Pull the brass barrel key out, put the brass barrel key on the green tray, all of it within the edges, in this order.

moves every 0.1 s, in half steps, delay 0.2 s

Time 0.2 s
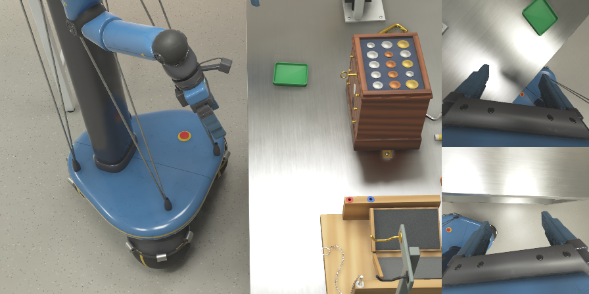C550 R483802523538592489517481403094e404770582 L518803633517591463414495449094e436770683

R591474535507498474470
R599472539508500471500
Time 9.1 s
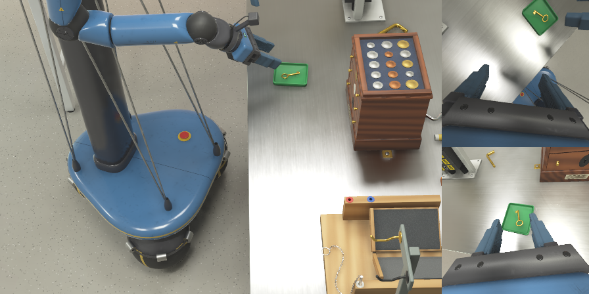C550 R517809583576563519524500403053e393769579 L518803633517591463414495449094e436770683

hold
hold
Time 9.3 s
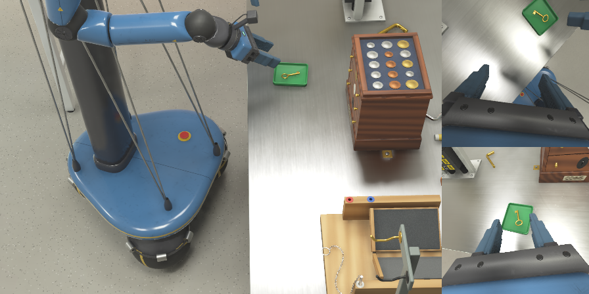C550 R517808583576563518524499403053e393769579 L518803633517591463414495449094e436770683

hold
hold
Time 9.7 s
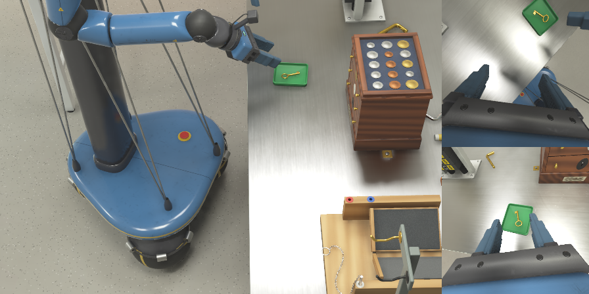C550 R517808583576562518524499403053e393769579 L518803633517591463414495449094e436770683

hold
hold
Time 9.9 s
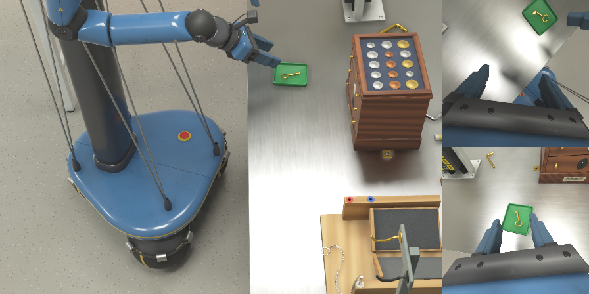C550 R517808583576562518524499403053e393769579 L518803633517591463414495449094e436770683

hold
hold
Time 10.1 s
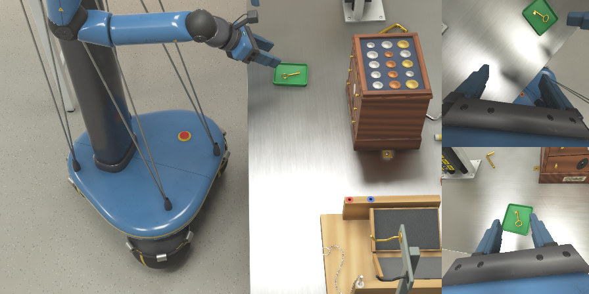C550 R517808583576562518524500403053e393769579 L518803633517591463414495449094e436770683

hold
hold
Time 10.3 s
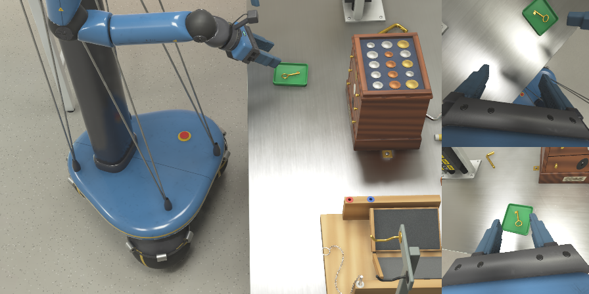C550 R517808583576562518524500403053e393769579 L518803633517591463414495449094e436770683

hold
hold
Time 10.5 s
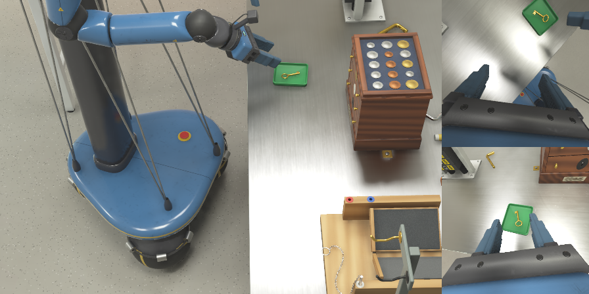C550 R517808583576562518524500403053e393769579 L518803633517591463414495449094e436770683

done
